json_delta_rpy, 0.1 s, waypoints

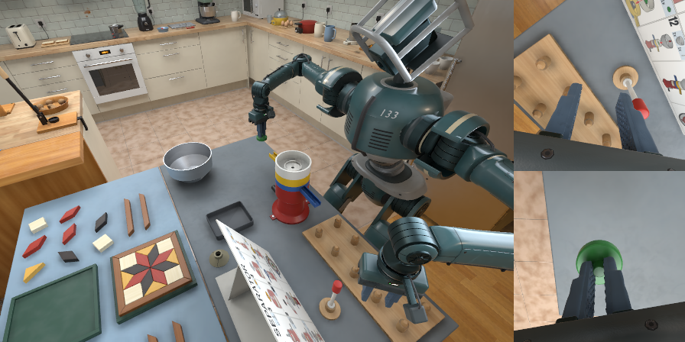R 267 -429 157, 1 -1 -100, 97 26 0, 11. L 420 360 203, 1 -1 -100, 71 -71 1, 38. Base. Camera 751 469 779, -35 -69 -64, -88 47 -4

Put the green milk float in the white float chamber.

{"right": {"position": {"x": 15.8, "y": 84.7, "z": 44.5}, "rotation": {"roll": 0.5, "pitch": 0.2, "yaw": 0.1}, "grip": 0.06}, "left": {"position": {"x": 0.2, "y": -0.1, "z": 0.1}, "rotation": {"roll": -0.1, "pitch": 0.2, "yaw": -0.3}}, "base": {"forward": 0.4, "left": 0.0, "turn_left": 0.0}}
